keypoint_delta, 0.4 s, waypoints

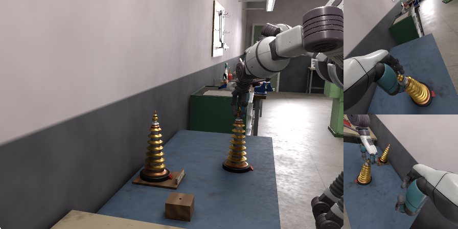R 461 133 1844, -3 100 -1, -95 -3 -31, 13, tips 24 35 133, 26 81 136, 9 54 93. L 336 320 1524, 1 100 3, 17 2 -99, 31, tips 22 -32 153, 34 -83 155, 9 -84 154. Base. Camera 603, 0 21 98, 100 -1 0

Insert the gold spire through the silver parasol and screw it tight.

R500500500504499502496499499t500500500i500500500m500500500 L503499501517500503474500496t500500500i500499500m500499500 B500499500
